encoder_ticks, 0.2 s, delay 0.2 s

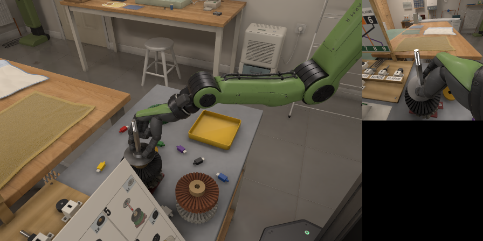R joints 12 7 87 -47 60, 623 -206 143, 45 41 -79, 70 -71 3, 16, tips 15 24 124, 15 66 126, 7 44 67, -10 41 59. Torso joints 852. Camera 604 251 594, -15 -76 -63, -98 21 -1
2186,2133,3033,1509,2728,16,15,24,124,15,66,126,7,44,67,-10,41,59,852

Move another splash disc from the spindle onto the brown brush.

2214,2142,3187,1328,2738,1,16,34,123,17,55,123,7,45,65,-10,42,57,852
